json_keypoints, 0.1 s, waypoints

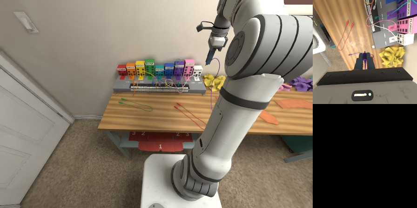R 551 -120 302, 0 -1 -100, 98 -20 0, 10. Base. Camera 2 151 578, 65 1 -76, 2 -100 0
{"arm": {"points": [550.7, -117.8, 422.1, 535.7, -116.4, 302.1, 565.5, -122.6, 302.2]}, "base": [0.0, 0.0, 0.000]}

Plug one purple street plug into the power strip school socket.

{"arm": {"points": [568.1, -89.4, 395.9, 556.8, -106.0, 277.2, 576.8, -108.6, 277.4]}, "base": [-0.1, 0.0, 0.001]}
